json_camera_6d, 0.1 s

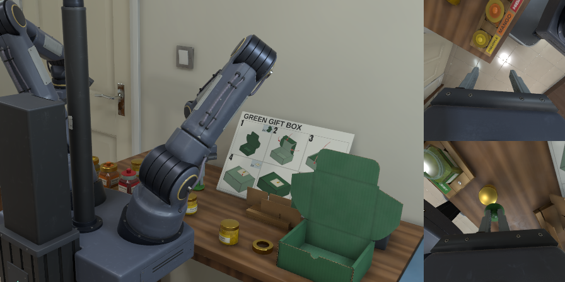R -47 125 1437, -4 95 31, 91 -10 40, 14. L -490 -61 1553, -4 95 31, -15 30 -94, 70. Base. Camera 686, 4 -95 -31
{"right": {"position": [-0.047, 0.125, 1.437], "rotation": [-0.415, -0.294, 0.861, 0.909, -0.097, 0.405], "gripper": 0.014}, "left": {"position": [-0.490, -0.061, 1.553], "rotation": [0.987, 0.085, -0.134, -0.153, 0.304, -0.940], "gripper": 0.070}, "base": [0.000, 0.000, 0.000]}

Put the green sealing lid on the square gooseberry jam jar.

{"right": {"position": [-0.095, 0.106, 1.448], "rotation": [-0.415, -0.298, 0.860, 0.909, -0.095, 0.406], "gripper": 0.008}, "left": {"position": [-0.490, -0.061, 1.553], "rotation": [0.987, 0.085, -0.134, -0.153, 0.304, -0.940], "gripper": 0.070}, "base": [0.000, 0.000, 0.000]}
